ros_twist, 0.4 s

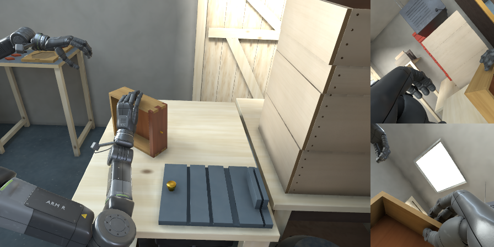R 551 -49 192, 83 56 -1, -7 13 99, 6, tips 17 39 124, 22 61 123, 2 59 120, -13 81 122, -28 83 109. L 488 205 292, 52 -42 -74, -54 51 -67, 56, tips 15 -11 124, 21 -82 125, 4 -82 125, -13 -83 122, -28 -85 109. Base. Camera 96 -798 642, 59 61 -53, 73 -68 4

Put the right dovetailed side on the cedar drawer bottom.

right_twist: {linear: {x: -0.032, y: -0.005, z: 0.000}, angular: {x: 0.00, y: 0.00, z: 0.00}}
right_gripper: {position: 0.018}
right_thumb: {thumb_x: 0.000, thumb_y: -0.024, thumb_z: 0.001}
right_index: {index_x: 0.000, index_y: 0.018, index_z: 0.003}
right_middle: {middle_x: -0.001, middle_y: 0.020, middle_z: 0.004}
right_ring: {ring_x: 0.000, ring_y: 0.019, ring_z: 0.000}
right_little: {little_x: 0.000, little_y: 0.017, little_z: 0.000}
left_twist: {linear: {x: 0.000, y: 0.000, z: 0.000}, angular: {x: 0.00, y: 0.00, z: 0.00}}
left_gripper: {position: 0.056}
left_thumb: {thumb_x: 0.000, thumb_y: 0.000, thumb_z: 0.000}
left_index: {index_x: 0.000, index_y: 0.000, index_z: 0.000}
left_middle: {middle_x: 0.000, middle_y: 0.000, middle_z: 0.000}
left_ring: {ring_x: 0.000, ring_y: 0.000, ring_z: 0.000}
left_little: {little_x: 0.000, little_y: 0.000, little_z: 0.000}
cmd_vel: {linear: {x: 0.000, y: 0.000}, angular: {z: 0.000}}
